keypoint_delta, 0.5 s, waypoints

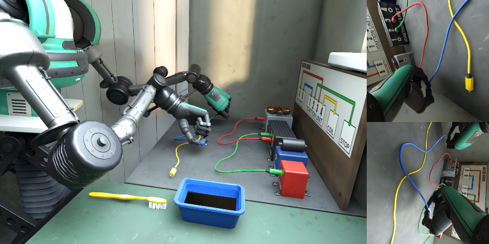R 60 289 653, 39 72 -56, 72 14 68, 2, tips 17 34 106, 18 57 108, 7 45 63, -10 43 56, -22 42 51. L 164 282 964, 33 64 69, -68 -34 65, 2, tips 18 -34 106, 20 -57 108, 6 -45 62, -10 -43 55, -22 -42 50. Base. Camera 329, 0 32 95, 100 -1 0

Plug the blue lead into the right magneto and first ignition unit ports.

R540472511502490491491495487t501508495i501492496m500500501r500500500l501500500 L521496467511460523498467530t501492496i501508495m500501501r500500500l501501500 B500500500
